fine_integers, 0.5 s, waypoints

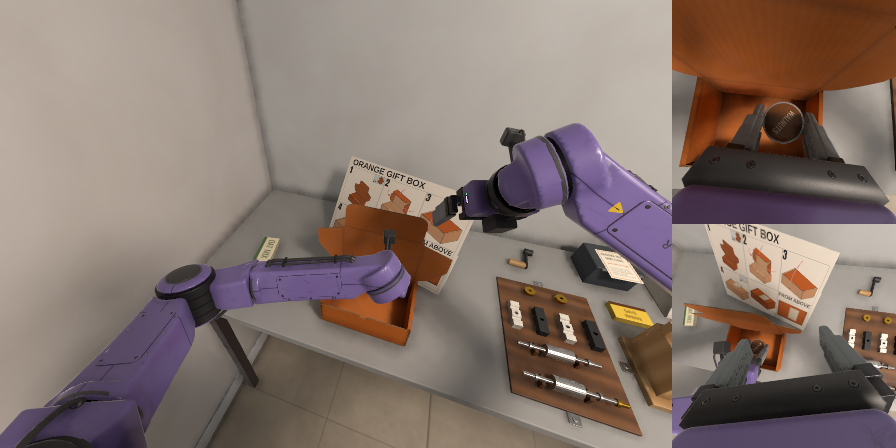R 556 -127 365, 56 13 -82, 23 -97 0, 94. L 551 -13 141, 58 -10 -81, -17 -98 -1, 53. Base. Camera 132 20 683, 73 17 -66, 23 -97 0
55578,-12743,36544,-29174,-3338,-9163,9400,55078,-1258,14052,29310,-2589,9542,5341,0,0,0

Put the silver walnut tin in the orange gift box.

55588,-12786,36532,-29173,-3334,-9160,9400,56179,-1350,9551,29319,-2588,9530,4343,-7,0,-2
